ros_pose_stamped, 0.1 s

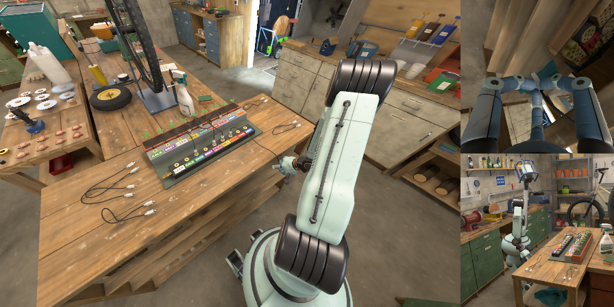R 260 -334 789, 55 -1 -84, 84 5 55, 8, tips 0 -11 133, 11 7 133, -10 6 134. Base. Camera 34 165 1510, 50 -37 -78, -60 -80 0
pose: {position: {x: 0.2597, y: -0.3339, z: 0.7894}, orientation: {x: 0.661, y: 0.694, z: 0.192, w: 0.212}}
gripper: {position: 0.0081}
thumb: {thumb_x: 0.0000, thumb_y: -0.0114, thumb_z: 0.1328}
index: {index_x: 0.0110, index_y: 0.0067, index_z: 0.1334}
middle: {middle_x: -0.0105, middle_y: 0.0056, middle_z: 0.1338}
base: {forward: 0.0000, left: 0.0000, turn_left: 0.000}

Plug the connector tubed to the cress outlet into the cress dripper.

gripper: {position: 0.0000}
thumb: {thumb_x: 0.0000, thumb_y: -0.0094, thumb_z: 0.1308}
index: {index_x: 0.0060, index_y: 0.0037, index_z: 0.1294}
middle: {middle_x: -0.0055, middle_y: 0.0036, middle_z: 0.1298}
base: {forward: 0.0000, left: -0.0002, turn_left: 0.000}
